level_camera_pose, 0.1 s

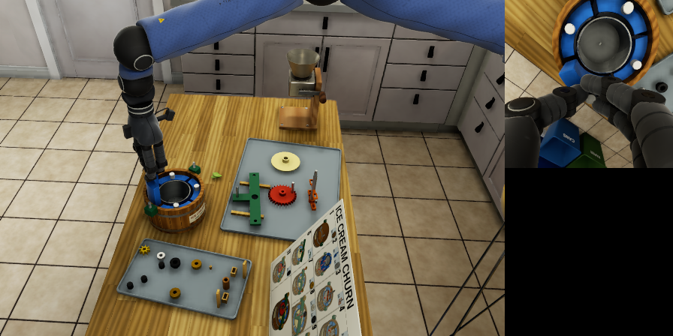R -257 779 847, -1 100 -5, 59 -3 -81, 0, tips 0 -12 176, 15 -1 174, -15 15 179. Base. Camera 947, 1 67 74, 100 -1 0
R436695462499600495559497419000t500500500i500500500m500500500 B500500500

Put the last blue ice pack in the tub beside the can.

R435700462499600495559497419000t500517492i500496498m500479491
